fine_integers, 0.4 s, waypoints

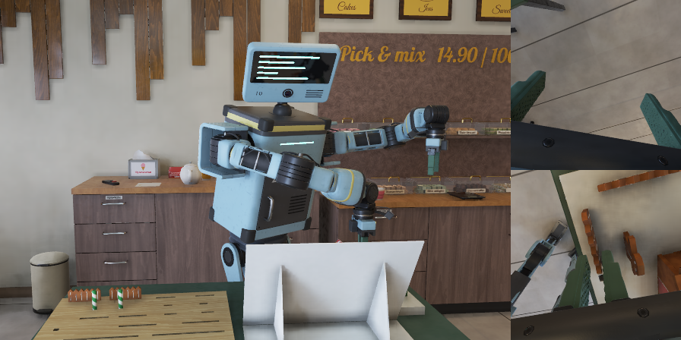R 385 48 898, 0 0 -100, 81 -58 0, 15. L 415 432 1151, 0 -1 -100, -35 94 -1, 110. Base. Camera 1323 -1241 1367, -75 65 -12, 66 76 0
38482,4841,89844,-27916,-14360,-65,1550,41500,43155,115106,5612,-30852,101,11000,0,0,0

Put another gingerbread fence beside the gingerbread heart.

38080,-7162,100871,-27988,-14397,-14,2850,41499,43135,115097,5614,-30850,94,11000,-12,-9,1
